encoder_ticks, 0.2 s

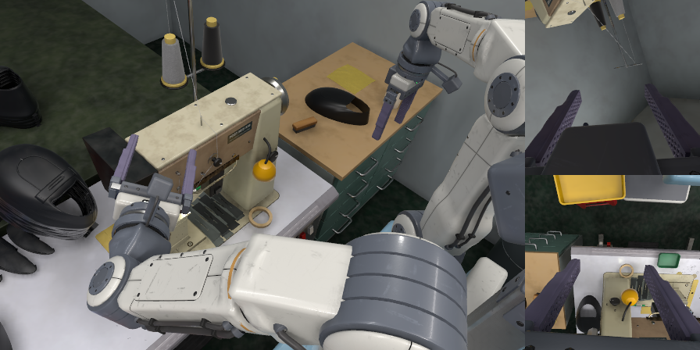R joints 42 -7 115 0 73 -40, 487 -371 1284, -2 2 -100, 5 100 2, 80. L joints 25 -9 140 99 72 34, 655 107 1400, 69 -71 -9, 71 65 27, 80. Torso joints 855. Camera 272 337 1850, 41 -52 -75, -72 -69 8
2530,1974,3355,2053,2882,1594,80,2328,1943,3637,3172,2862,2431,80,855

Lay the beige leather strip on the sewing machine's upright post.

2558,2115,3250,2094,2967,1750,80,2322,1987,3649,3120,2799,2336,80,854
